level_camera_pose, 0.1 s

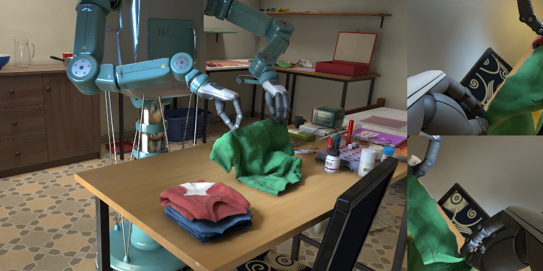R 94 276 1047, 27 95 -15, 83 -31 -46, 0, tips 14 48 121, 26 51 124, 4 56 124. L 245 280 1165, 11 95 -29, -35 31 89, 0, tips 18 -43 122, 22 -57 125, 5 -55 123. Base. Camera 440, 1 28 96, 100 -4 0
R524569512527595485583469454000t500500500i500500500m500500500 L561570541511595471465531589000t500500500i500500500m500500500 B500500500

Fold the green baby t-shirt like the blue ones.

R521572514527595486584470454000t505520489i493487493m501493497 L559573544511595472465530589000t501476488i498520491m500505497
